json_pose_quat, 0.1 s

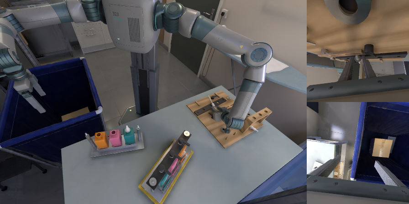R 565 -339 230, 0 0 -100, -70 -71 0, 128. L 129 621 35, -81 -19 -56, 36 -91 -21, 30. Base. Camera 865 381 789, -64 -20 -74, -30 95 1
{"right": {"position": [0.565, -0.339, 0.230], "rotation": [0.001, 0.925, -0.381, 0.000], "gripper": 0.128}, "left": {"position": [0.129, 0.621, 0.035], "rotation": [0.005, -0.856, -0.216, 0.470], "gripper": 0.030}, "base": [0.000, 0.000, 0.000]}

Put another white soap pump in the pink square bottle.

{"left": {"rotation": [0.006, -0.857, -0.216, 0.468], "gripper": 0.009}}
